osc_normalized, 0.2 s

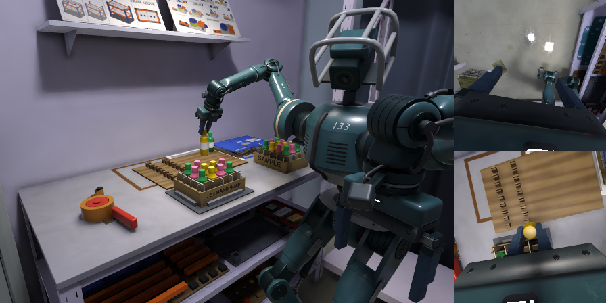R 307 -524 233, 10 -44 -89, -97 -25 1, 23. L 426 406 239, 0 0 -100, 0 -100 0, 110. Base. Camera 774 610 512, -44 -85 -29, -89 46 0

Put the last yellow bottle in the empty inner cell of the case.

[0.084, 0.274, -0.014, 0.000, 0.000, 0.000, 0.64, 0.000, 0.000, 0.000, 0.000, 0.000, 0.000, -1.00, 0.000, 0.000, 0.000]
